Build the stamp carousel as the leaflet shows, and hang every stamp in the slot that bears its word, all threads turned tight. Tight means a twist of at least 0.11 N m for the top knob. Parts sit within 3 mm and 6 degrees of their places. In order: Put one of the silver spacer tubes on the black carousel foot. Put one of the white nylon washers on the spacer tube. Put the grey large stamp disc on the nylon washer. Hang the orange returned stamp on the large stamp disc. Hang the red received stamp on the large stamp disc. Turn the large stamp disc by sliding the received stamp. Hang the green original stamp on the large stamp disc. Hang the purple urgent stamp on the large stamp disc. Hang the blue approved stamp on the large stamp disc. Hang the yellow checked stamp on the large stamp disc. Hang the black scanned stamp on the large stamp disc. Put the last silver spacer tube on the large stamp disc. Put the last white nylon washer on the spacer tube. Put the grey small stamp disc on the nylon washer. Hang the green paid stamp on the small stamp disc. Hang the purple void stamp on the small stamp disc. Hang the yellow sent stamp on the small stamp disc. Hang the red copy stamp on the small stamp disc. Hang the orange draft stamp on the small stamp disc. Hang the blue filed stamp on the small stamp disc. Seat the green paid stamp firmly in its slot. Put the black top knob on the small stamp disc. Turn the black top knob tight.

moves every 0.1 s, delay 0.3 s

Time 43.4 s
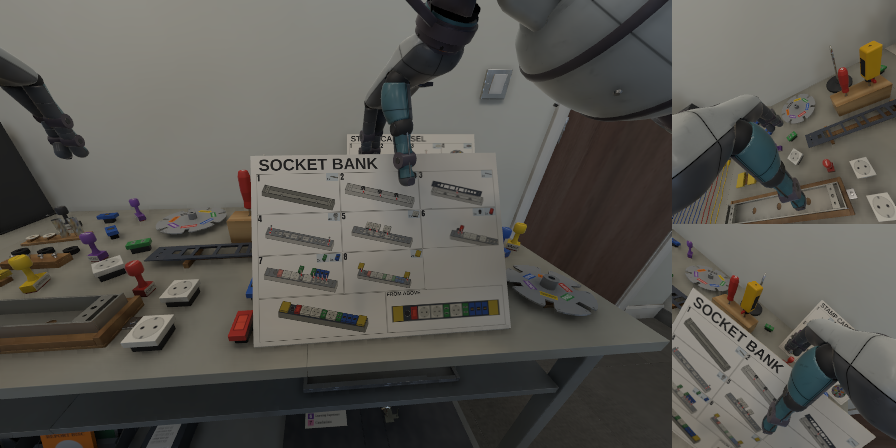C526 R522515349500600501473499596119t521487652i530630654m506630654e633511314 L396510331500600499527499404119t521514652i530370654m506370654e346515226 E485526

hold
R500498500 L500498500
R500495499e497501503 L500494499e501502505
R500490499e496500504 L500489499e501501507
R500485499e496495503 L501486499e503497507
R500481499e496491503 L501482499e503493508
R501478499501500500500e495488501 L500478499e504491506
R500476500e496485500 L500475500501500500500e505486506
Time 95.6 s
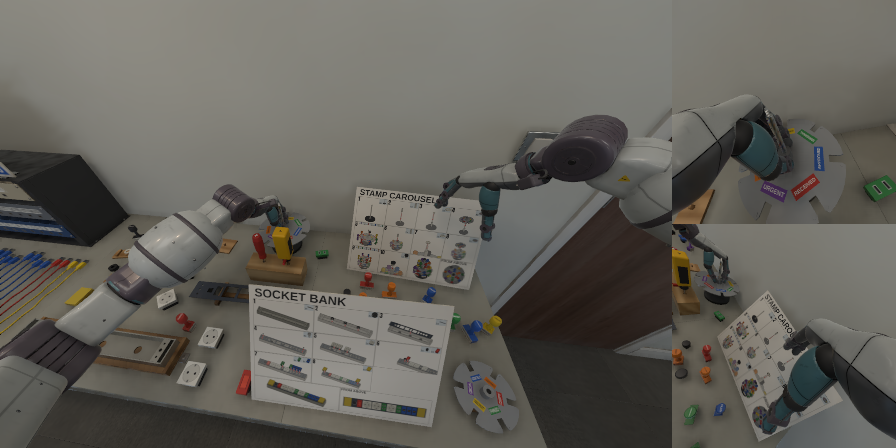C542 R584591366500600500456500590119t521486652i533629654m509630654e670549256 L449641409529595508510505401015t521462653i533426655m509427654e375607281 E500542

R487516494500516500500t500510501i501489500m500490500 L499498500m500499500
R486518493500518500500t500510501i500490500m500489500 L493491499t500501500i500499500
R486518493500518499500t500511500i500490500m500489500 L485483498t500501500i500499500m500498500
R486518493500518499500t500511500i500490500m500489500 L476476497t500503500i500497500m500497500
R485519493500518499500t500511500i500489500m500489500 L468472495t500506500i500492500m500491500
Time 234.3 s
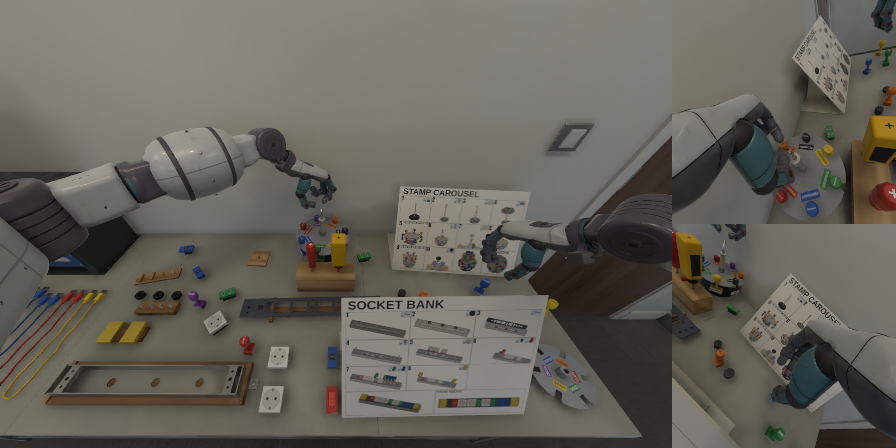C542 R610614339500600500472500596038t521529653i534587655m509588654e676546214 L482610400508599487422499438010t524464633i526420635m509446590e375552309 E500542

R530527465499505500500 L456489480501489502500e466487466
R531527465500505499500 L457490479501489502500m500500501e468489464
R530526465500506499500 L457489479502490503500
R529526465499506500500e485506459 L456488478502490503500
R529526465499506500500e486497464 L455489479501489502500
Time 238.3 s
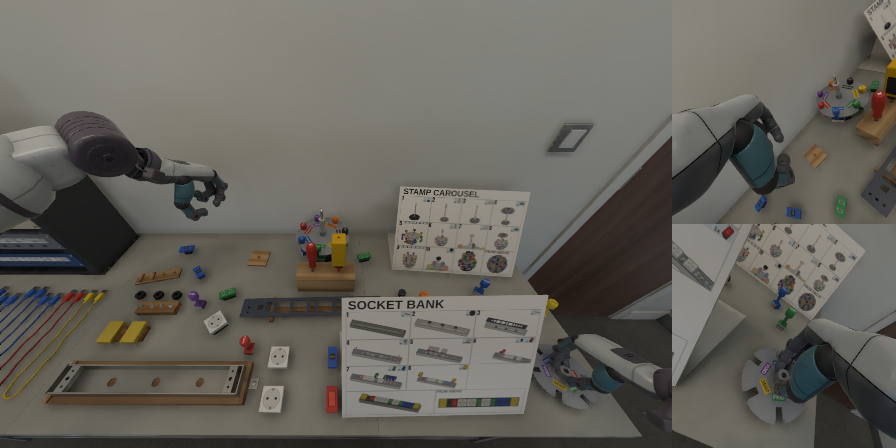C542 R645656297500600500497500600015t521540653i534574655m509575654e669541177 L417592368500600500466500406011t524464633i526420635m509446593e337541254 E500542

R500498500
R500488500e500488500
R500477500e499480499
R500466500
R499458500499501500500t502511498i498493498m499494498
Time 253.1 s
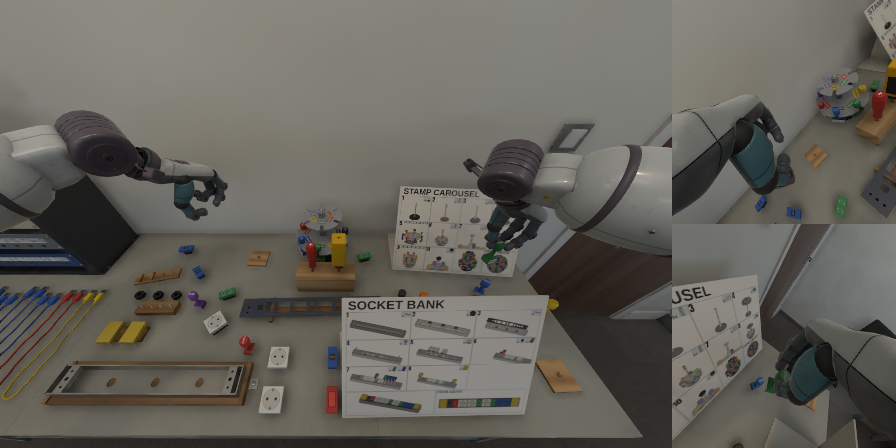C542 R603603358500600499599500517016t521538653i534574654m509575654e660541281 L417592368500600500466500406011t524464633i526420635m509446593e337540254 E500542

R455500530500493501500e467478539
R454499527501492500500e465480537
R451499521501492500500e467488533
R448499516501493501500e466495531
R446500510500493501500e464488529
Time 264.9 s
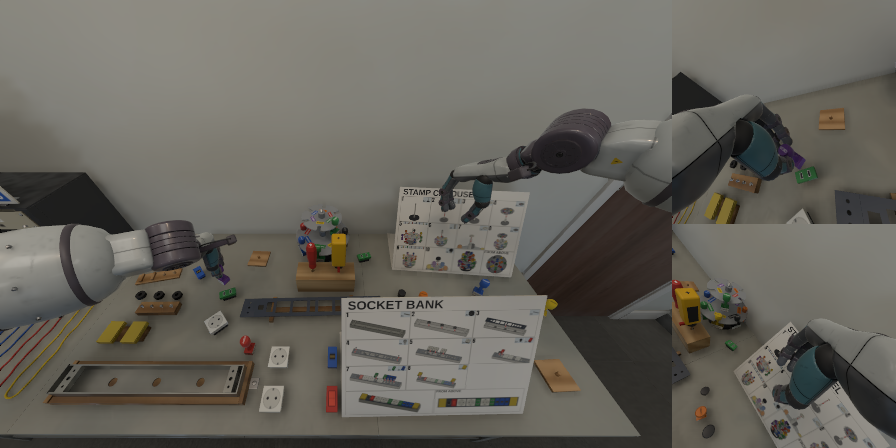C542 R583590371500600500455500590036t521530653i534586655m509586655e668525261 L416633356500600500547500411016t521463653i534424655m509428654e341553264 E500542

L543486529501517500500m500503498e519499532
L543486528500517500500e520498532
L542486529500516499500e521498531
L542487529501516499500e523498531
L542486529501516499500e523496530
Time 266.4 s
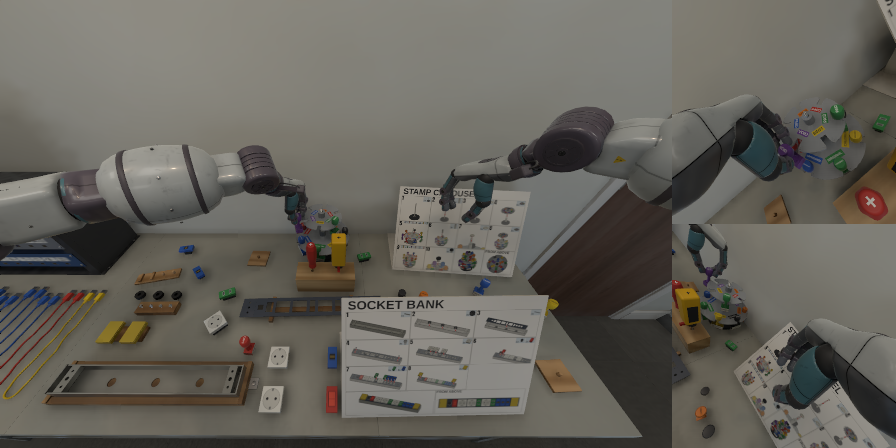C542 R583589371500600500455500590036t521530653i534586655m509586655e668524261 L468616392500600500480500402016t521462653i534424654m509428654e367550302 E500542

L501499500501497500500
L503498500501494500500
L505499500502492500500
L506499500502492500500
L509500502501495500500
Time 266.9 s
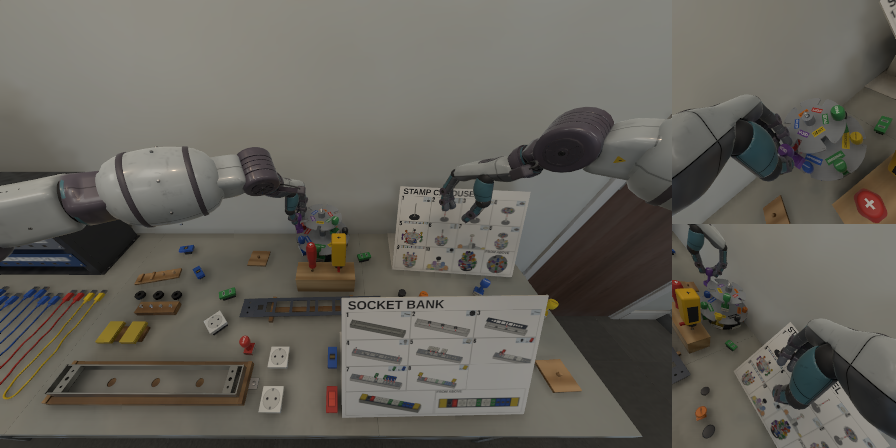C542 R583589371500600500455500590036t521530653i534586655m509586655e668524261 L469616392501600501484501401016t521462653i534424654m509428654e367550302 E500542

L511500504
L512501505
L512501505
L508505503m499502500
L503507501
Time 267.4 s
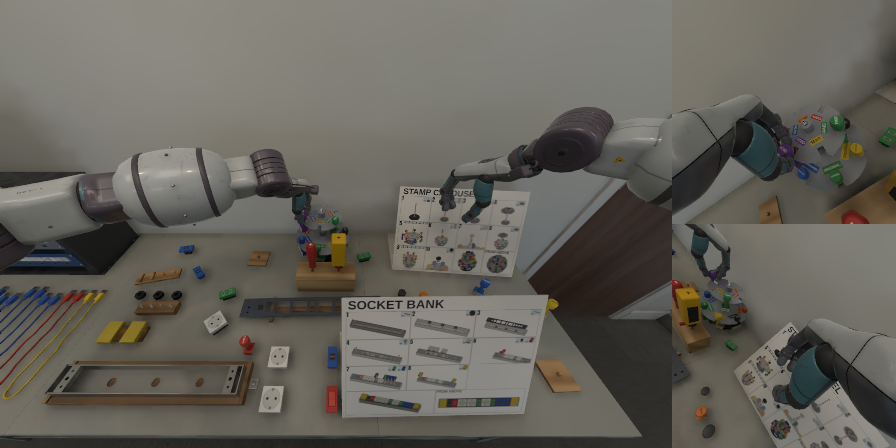C542 R583589371500600500455500590036t521530653i534586655m509586655e668524261 L474616394501600503491503400016t521462653i534424654m509428653e371552306 E500542

L500505500e501499501
L500501500t501494499
Lt501495499m500501500
hold
Li499504499
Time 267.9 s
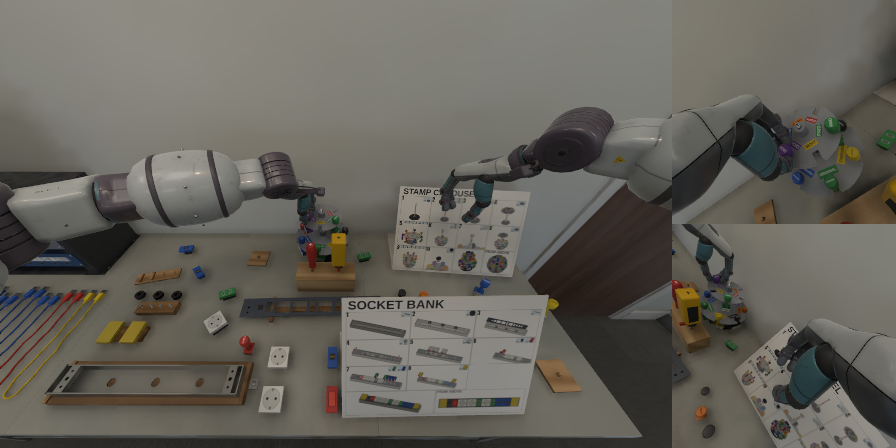C542 R583589371500600500455500590036t521530653i534586655m509586655e668524261 L476618395500600503491503400016t521462653i534424654m508428654e374552308 E500542

hold
L500500500500499500500
L500499500500497500500
L501499501500495500500
L502500501500495500500
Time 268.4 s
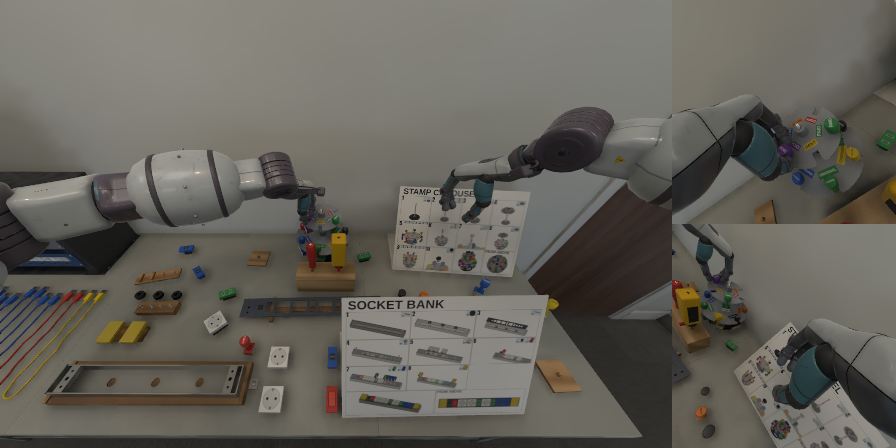C542 R583589371500600500455500590036t521530653i534586655m509586655e668524261 L476618395500600503492503400016t521462653i533424654m508428655e374552308 E500542

L502501500500496500500
hold
L500500500t501494499i500505499m500502499
hold
Lt501492498i499506498m500503499
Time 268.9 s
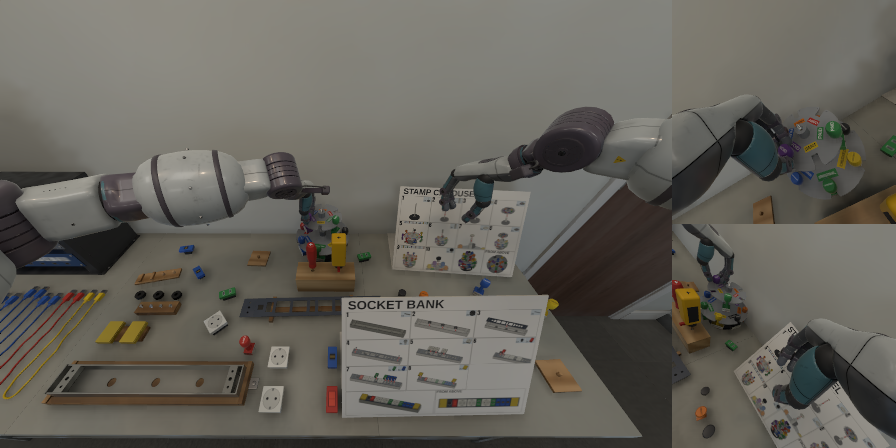C542 R583589371500600500455500590036t521530653i534586655m509586655e668524261 L476618395500600503499503400016t521462653i533424654m508428655e375553309 E500542

Lt501495499i499504499m500501500
Lt500498500i500501500
Lt501500500i500499500m500499500
Lt500501500i500499500
Li500499500m500498500
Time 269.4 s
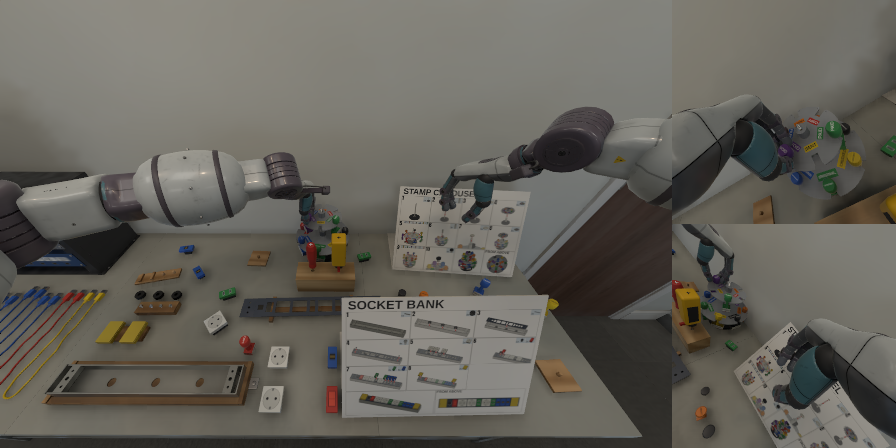C542 R583589371500600500455500590036t521530653i534586655m509586655e668524261 L476618395500600503499503400016t520463653i534424655m508428655e375553309 E500542

Lt500501500i500499500
Lt500503500i500496500m500496500
Lt501506500i500493500m500491500
Lt501507500i500492500m500489500
Lt501504500i500495500
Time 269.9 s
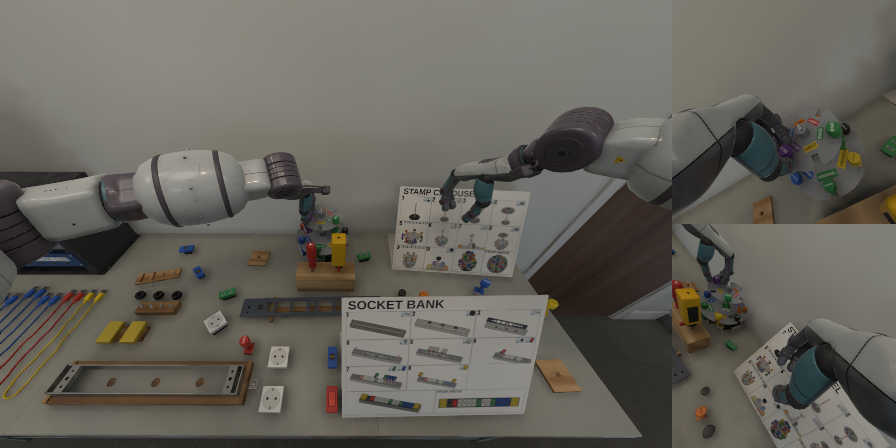C542 R583589371500600500455500590036t521530653i534586655m509586655e668524261 L476618395500600503499503400021t520465653i534422655m508426655e375553309 E500542

Lt500501500
Lt500499500
L500498500
L500491501
L499482501
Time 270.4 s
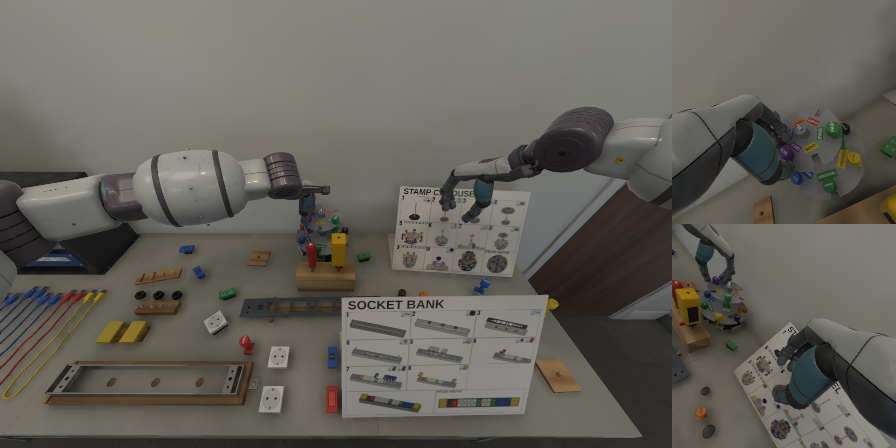C542 R583589371500600500455500590036t521530653i534586655m509586655e668524261 L476618395500600503499503400035t521471653i534415655m509415655e375553309 E500542

L491476497500501500500
L481476492500503500500e482485486
L468480486500505500500e471485475
L457484482499507500500e463488465
L452488480498508500500e461492460
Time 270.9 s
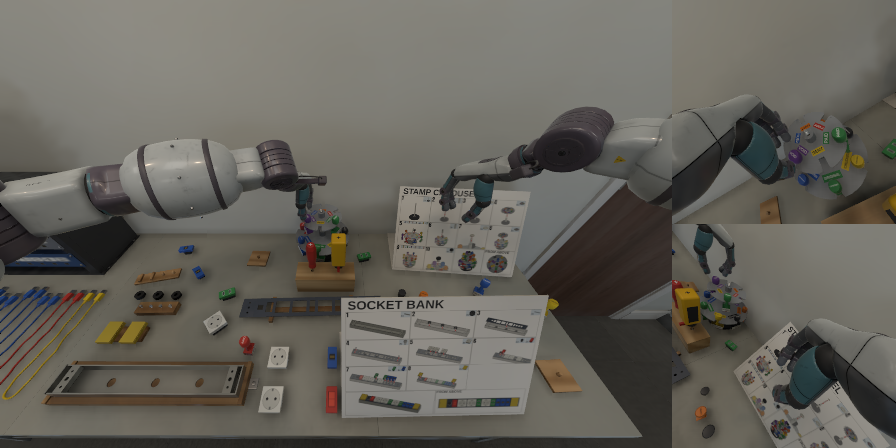C542 R583590371500600500455500590036t521530653i534586655m509586655e668524260 L472609393500600503497503400035t521470653i534415655m509415655e371548306 E500542

L452487480499508500500e463492457
L453487480499508500500e466492456
L453486480499508500500e469491455
L453488479498507500500e472493455
L453486480498507500500e475493455
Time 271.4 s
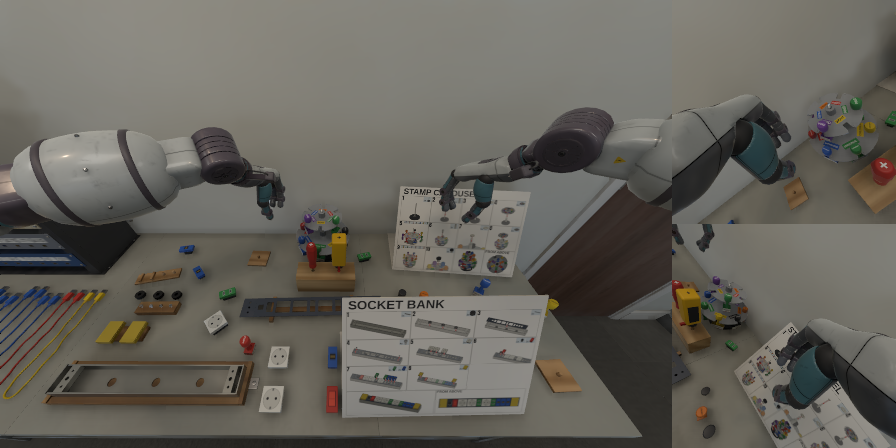C542 R583589371500600500455500590036t521530653i534586655m509586655e668524261 L448600383500600503483503402035t521470653i534415655m509415655e352543284 E500542

L454488481499507500500e478495455
L457489482499507500500
L466491486498506500500
L477494491499504500500
L489497496
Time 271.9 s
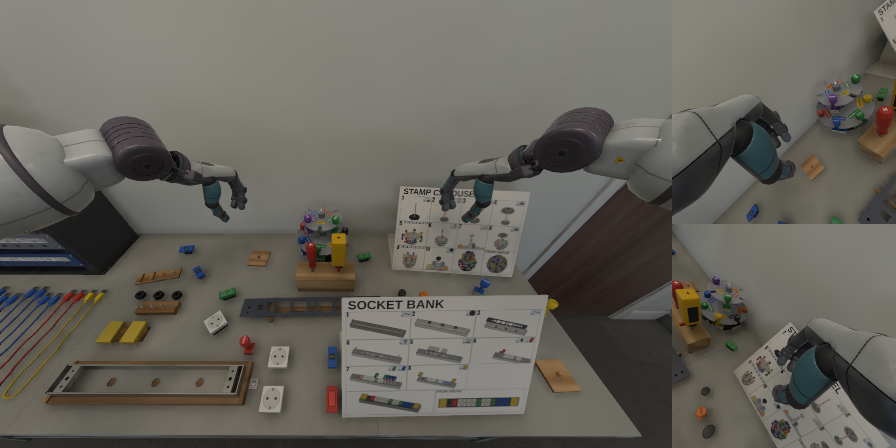C542 R583589371500600500455500590036t521530653i534586655m509586655e668524261 L423594371500600501469501405035t521470653i534415655m508415655e339540260 E500542

hold
hold
hold
hold
hold
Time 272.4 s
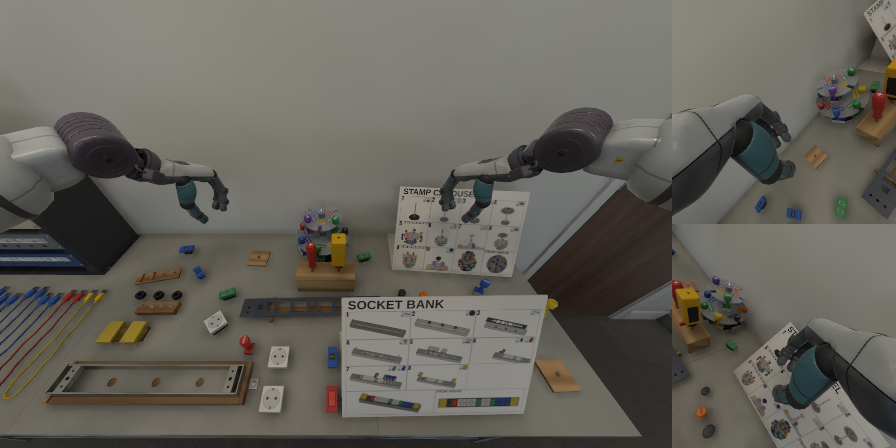C542 R583590371500600500455500590036t521530653i534586655m509586655e668524261 L417592368500600501466501406035t521470653i534415655m508415655e337540254 E500542

B500497501
B500493502
B499487504
B499482506
B499477508
B499474509
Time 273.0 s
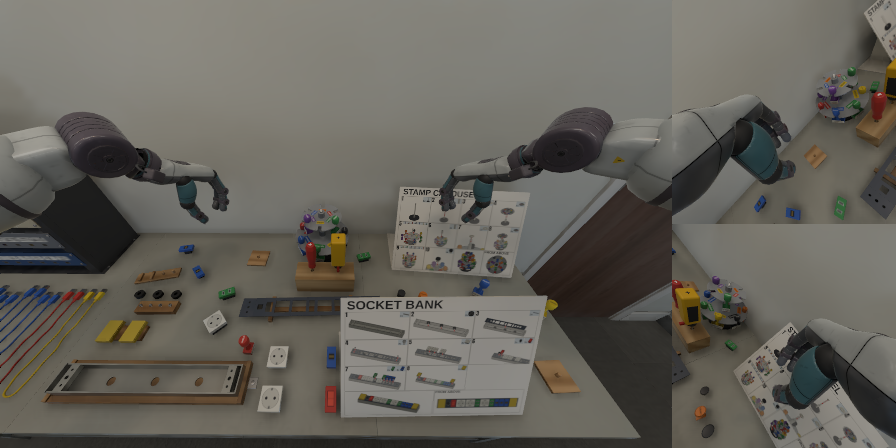C542 R583589371500600500455500590036t521530653i534586655m509586655e669524261 L418592368501600501466501406035t521470653i534415655m508415655e338540254 E500542

B499470510
B499467510
L500500500 B499466511
B499465512
B499464512
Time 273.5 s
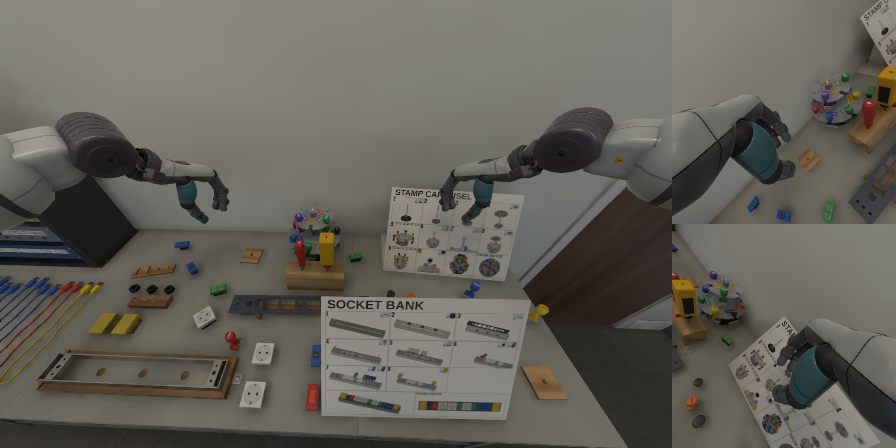C542 R583589371500600500455500590036t521530653i534586655m509586655e669524261 L417592368501600501466501406035t521470653i534415655m508415655e337540254 E500542

B499464512
B499465512
B499467511
B499469510
B499473509
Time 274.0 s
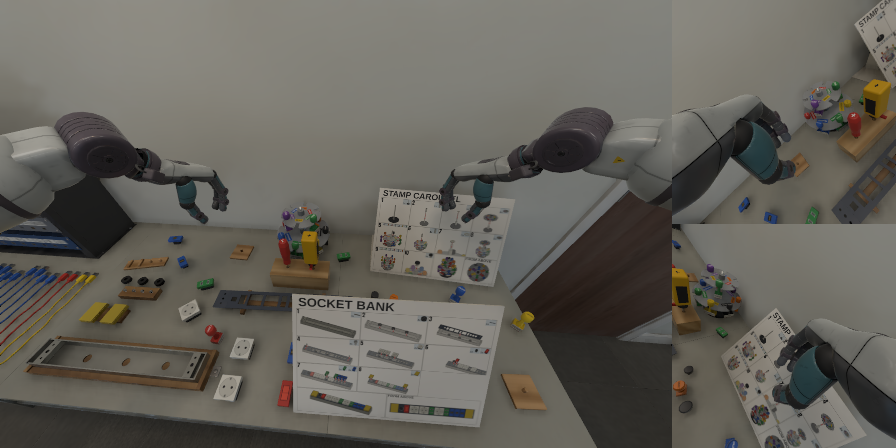C542 R583590371500600500455500590036t521530653i534586655m509586655e668524261 L417592368500600501466501406035t521470653i534415655m508415655e337540254 E500542

B500477508
B500481506
B499486504
B499491503
hold
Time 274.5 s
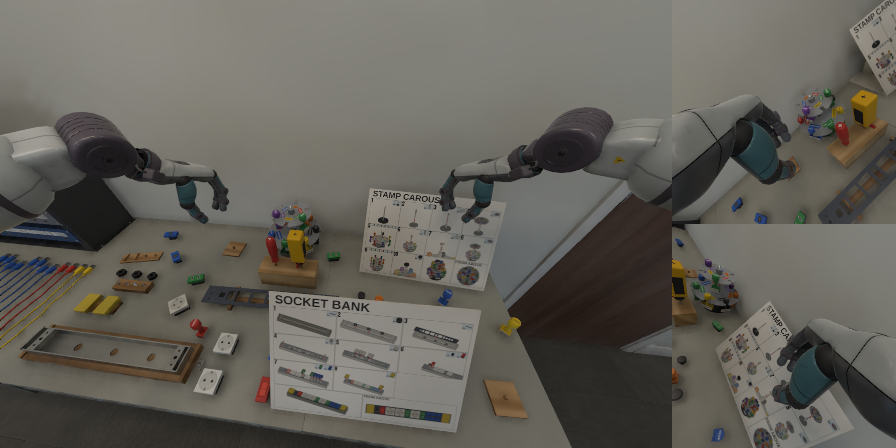C542 R583590371500600500455500590036t521530653i534586655m509586655e668524261 L417592368500600501466501406035t521470653i534415655m508415655e336540254 E500542

hold
hold
hold
hold
hold
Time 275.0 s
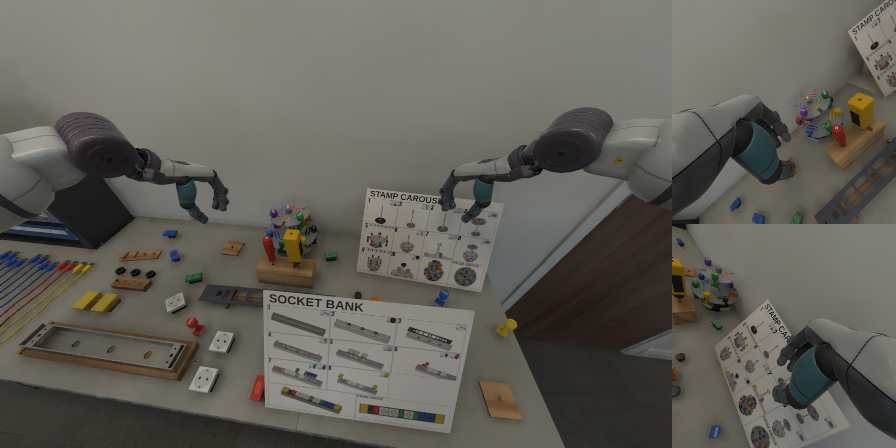C542 R583589371500600500455500590036t521530653i534586655m509586655e668524261 L417592368500600501466501406035t521470653i534415655m508415655e337540254 E500542

hold
hold
hold
R503504496500504500500t500501500i500498500m500499500
R507508491500509500500t500502500
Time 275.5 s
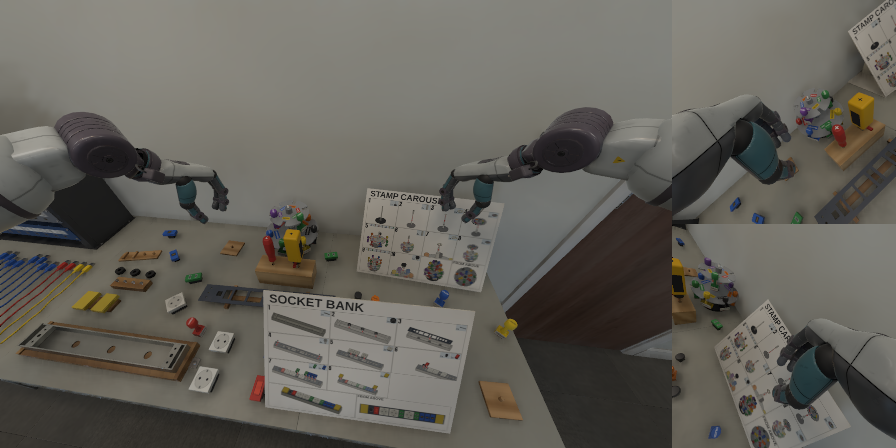C542 R583590371500600500455500590036t521530653i534586655m509586655e668524261 L417592368500600501466501406035t521470653i534415655m508415655e337540254 E500542

R510512486500513500500t500506499i499497499m500497499
R512514483500516500500t499500500i500499500m500499500
R514516482500518500500t500500501
R513517482500519499500i500501500
R513517481500519499500
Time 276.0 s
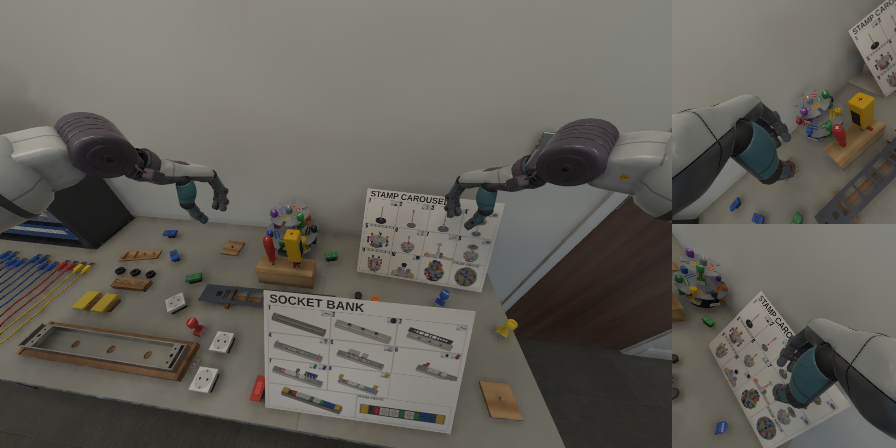C542 R587594366500600500473500596030t521533653i533583654m509584654e671527255 L417592368500600501466501406035t521470653i534415655m508415655e337540254 E500542

R513516481500519499500
R514517481500518499500
R514517481500518499500
R513517481499519500500
R513516482499519500500
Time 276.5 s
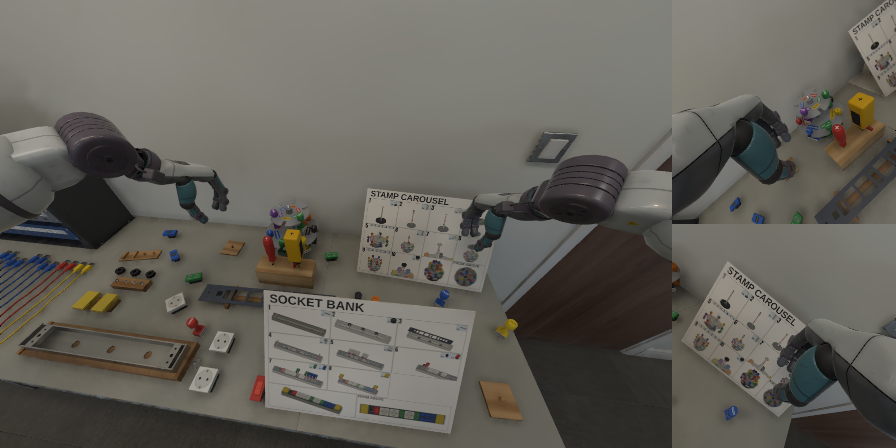C542 R595604356500600501508499600032t521532654i533584654m509584655e673533247 L417592368500600501466501406035t521470653i534415655m508415655e337540254 E500542

R513517482499518499500
R514517482500518499500
R514517481500519499500
R514517481499519499500
R513517481499518499500
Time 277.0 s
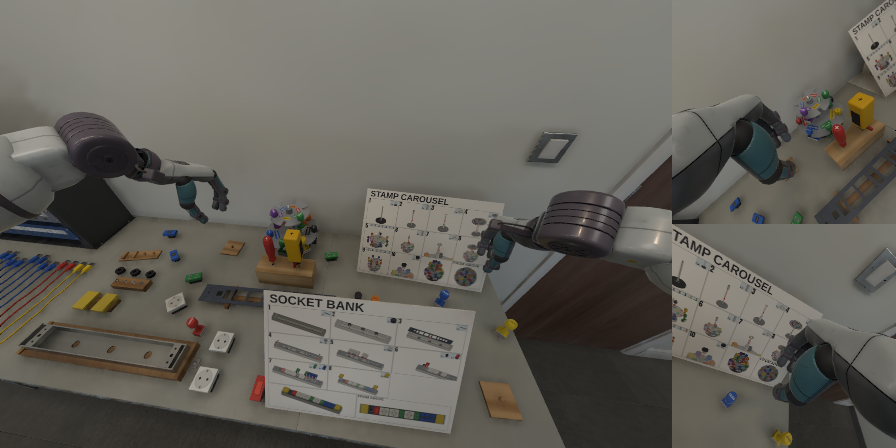C542 R603613346499600501543500590032t521532654i533584654m509584655e675537242 L417592368500600501466501406035t521470653i534415655m508415655e337540254 E500542

R513517481499518499500
R513518481499519499500
R513517482499519499500
R513517482499518499500
R514517482499518500500
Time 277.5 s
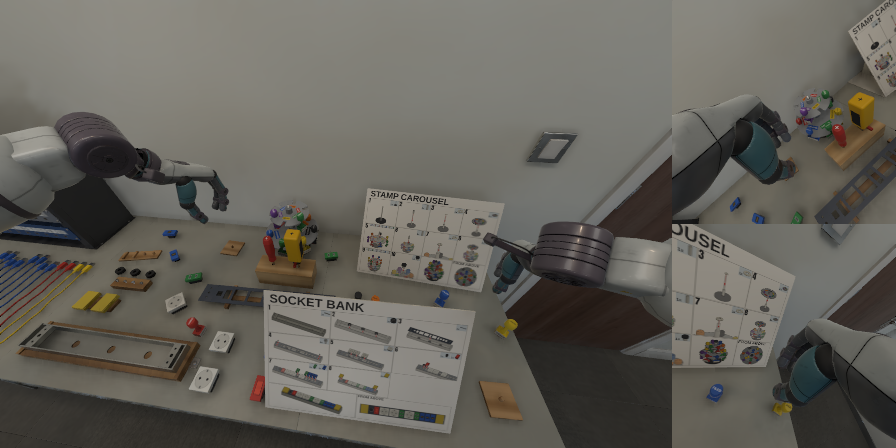C542 R610622335500600501572500570032t521532654i533584654m509584655e675539241 L417592368500600501466501406035t521470653i534415655m508415655e337540254 E500542

R514517481499519500500
R513517481499519499500
R513517482499518499500
R512516483499517499500
R510512487499513500500
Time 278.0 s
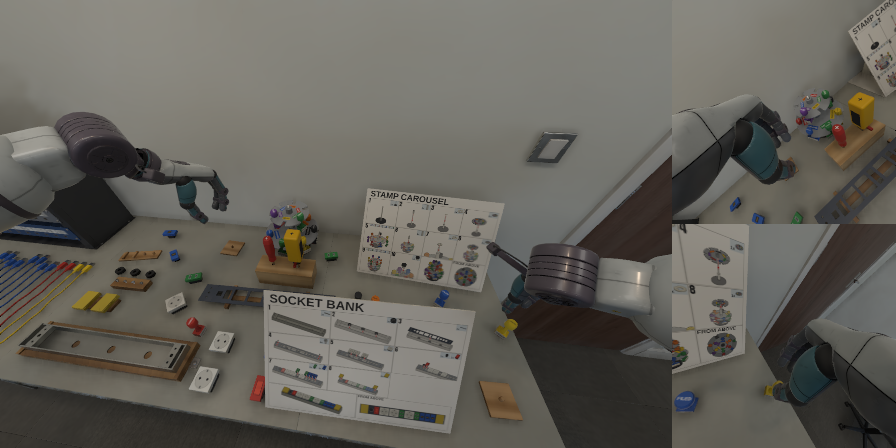C542 R618631325500600501592500540032t521532654i533584654m509584655e675541241 L417592368500600501466501406035t521470653i534415655m508415655e337540254 E500542

R507508491499509500500
R503504495499505500500
hold
R500500500
hold
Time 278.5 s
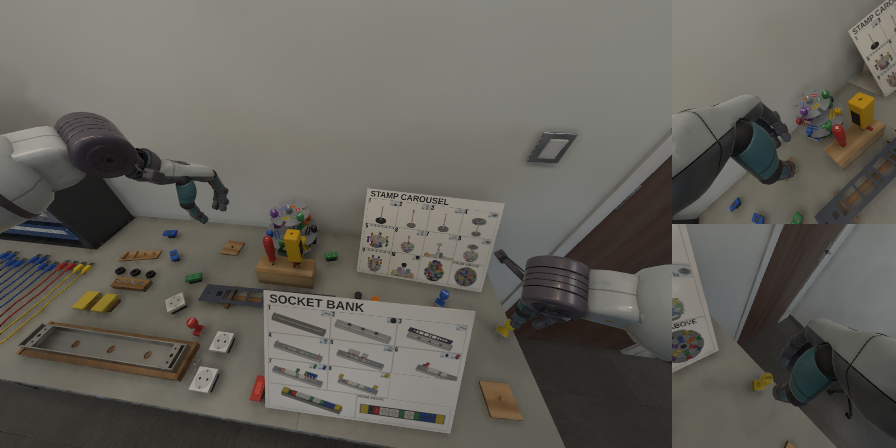C542 R623637319500600501598500519032t521532654i533584654m509584655e675542241 L417592368500600501466501406035t521470653i534415655m508415655e337540254 E500542

hold
R500506505
R501513510
R501518511500500499500
R500520508
R500518504
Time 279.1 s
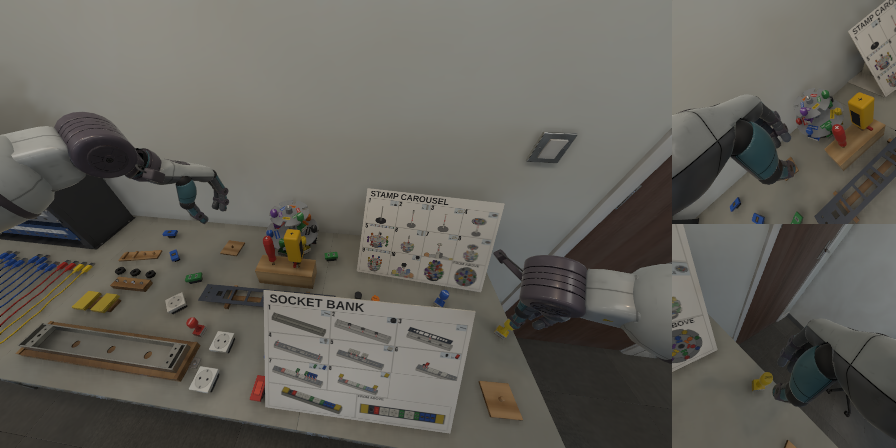C542 R623639321500600500598500519032t521532654i533584654m509584655e674542245 L417592368500600501466501406035t521470653i534415655m508415655e337540254 E500542

R500514501500500500500
R500508500
hold
hold
hold
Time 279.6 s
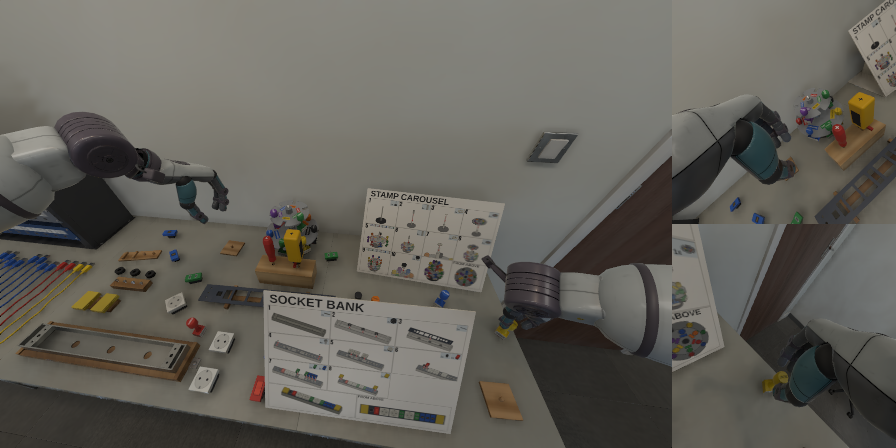C542 R623648323501600500598499519032t521532654i533584654m509584655e672544250 L417592368500600501466501406035t521470653i534415655m508415655e337540254 E500542

R500500500t500506500i500498501m500496500
Rt500507500i500497501m500495500
Rt500507499i500496500m500495500
Rt500506500i500493500m500495500
Rt500506500i500493500m500495500
Rt500499500i500499500m500495500
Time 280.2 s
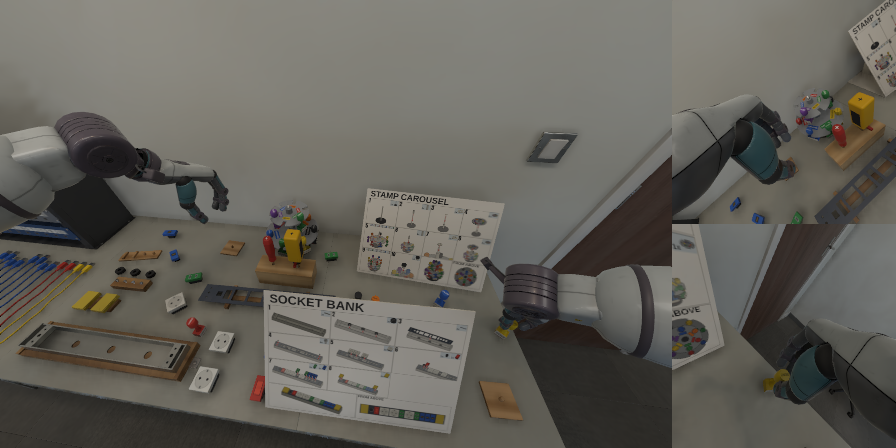C542 R623648323501600500598500519022t522538654i533581655m509580655e673544250 L417592368500600501466501406035t521470653i534415655m508415655e337540254 E500542

Rt500503499i500497499m500499499
Rt501507498i500496499m500499499
Rt501511497i499494498m500498498
Ri499495499
R500493500t501508498
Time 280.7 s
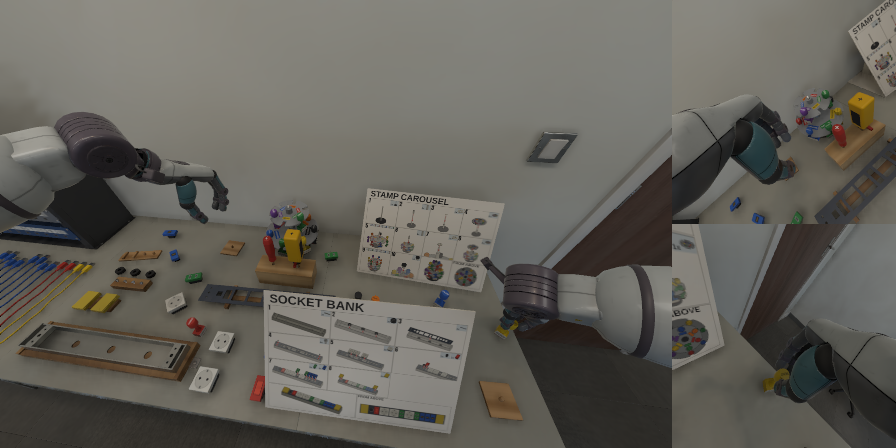C542 R623648323501600500598499519018t521539654i534578655m509576654e673544250 L417592368500600501466501406035t521470653i534415655m508415655e337540254 E500542

R500481500t501508498m500497499
R500467500500498500500i499494498
R500456499500494500500
R500448500500490500500t501509498
R500446500500487500500t502510497i499494498m500496499
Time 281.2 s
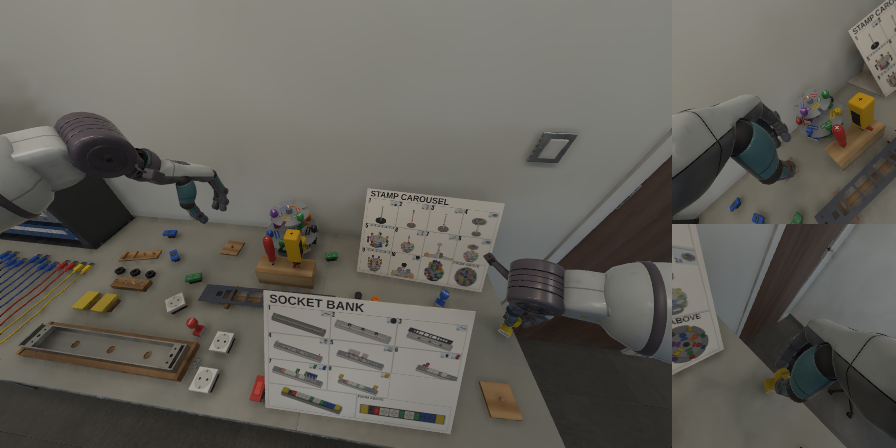C542 R623640323501600500598499520016t521541653i534578655m509576654e674543246 L417592368500600501466501406035t521470653i534415655m508415655e337540253 E500542

R496447503500485500500t502511497
R489450509500483500500
R479459517499482500500i499493498
R468473525499482500500
R460486531500483501500e494486541
